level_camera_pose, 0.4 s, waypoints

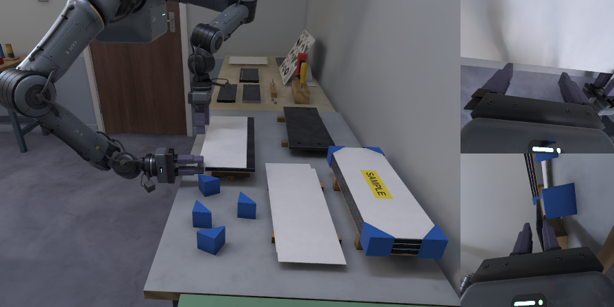R -88 485 856, 100 0 3, 0 100 0, 24. L -92 452 1069, 0 99 -10, -7 -10 -99, 94. Base. Camera 554, 0 46 89, 100 0 0
R478621464600500503500600500024 L477613517500599490493490401094 B500500500

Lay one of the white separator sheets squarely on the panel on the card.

R473620464600500503500600500024 L474619511500600499495499400094
